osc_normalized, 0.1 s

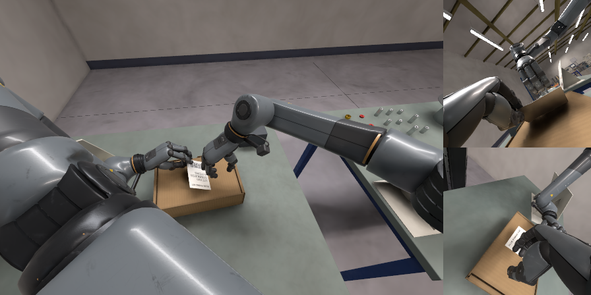R 353 220 150, 10 -9 -99, -73 67 -14, 30, tips 16 24 123, 26 70 125, 6 69 124, -15 71 121. L 329 343 127, 64 -51 -58, -53 26 -81, 0, tips 17 -37 123, 24 -51 124, 6 -52 124, -13 -41 60. Base. Head 36 50. Camera 112 45 617, 52 38 -77, 59 -81 0

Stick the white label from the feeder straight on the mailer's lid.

[0.000, 0.000, 0.000, 0.000, 0.000, 0.000, 0.38, 0.000, 0.000, 0.000, 0.000, 0.000, 0.000, 0.000, 0.000, 0.000, 0.000, 0.000, 0.000, -0.008, 0.003, -0.022, 0.017, -0.016, -0.006, 1.00, 0.000, 0.000, 0.000, 0.000, 0.000, 0.000, 0.000, 0.000, 0.000, 0.000, 0.000, 0.000, 0.000, 0.000, 0.000, 0.000, 0.000]
